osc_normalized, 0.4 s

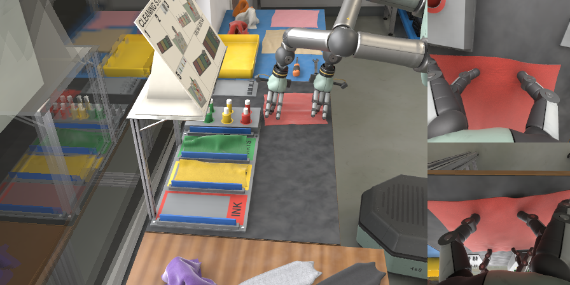R 506 124 18, 23 6 -97, -24 97 0, 68, tips 0 -44 145, 23 101 131, 0 42 146, -23 103 129. L 685 165 18, 23 6 -97, 26 -97 0, 69, tips 0 44 145, 23 -102 129, 0 -42 146, -23 -101 130. Base. Camera 302 1888 1097, 29 -76 -58, -95 -31 -7

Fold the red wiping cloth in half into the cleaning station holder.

[0.002, -0.012, -0.005, 0.000, 0.000, 0.000, 0.16, 0.000, 0.033, 0.000, 0.000, 0.000, 0.000, 0.000, -0.035, 0.003, 0.000, 0.000, 0.000, 0.004, -0.011, -0.001, 0.000, 0.000, 0.000, 0.06, 0.000, -0.033, -0.001, 0.000, 0.000, 0.000, 0.000, 0.032, -0.001, 0.000, 0.000, 0.000, 0.000, 0.000, 0.000]
